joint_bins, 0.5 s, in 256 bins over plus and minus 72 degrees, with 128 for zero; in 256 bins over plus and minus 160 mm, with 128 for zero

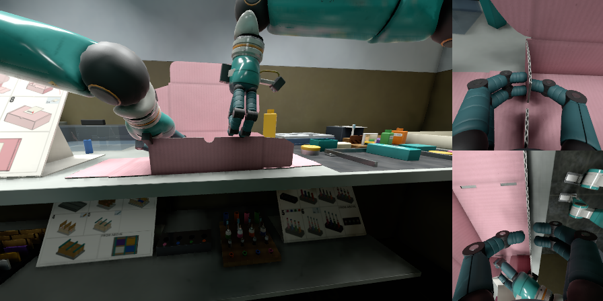R joints 116 48 -64 98 -83 92 68, 500 -18 77, -1 14 -99, -99 -15 -1, 12, tips 0 -12 126, 12 16 130, -12 17 129. L joints 110 66 -88 130 -154 88 17, 585 164 39, 83 11 -54, 14 -99 1, 0, tips 0 8 129, 12 -8 131, -12 -7 130. Torso joints 338. Base. Head 0 12. Camera 182 0 112, 98 0 -20, 0 -100 0

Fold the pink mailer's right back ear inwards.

114 153 139 128 125 113 97 92 128 121 130 128 133 128 128 133 129 128 128 128 128 128 128 128 0 128 128 128 128 128 128 128 128 128 128 128 128 128 128 128
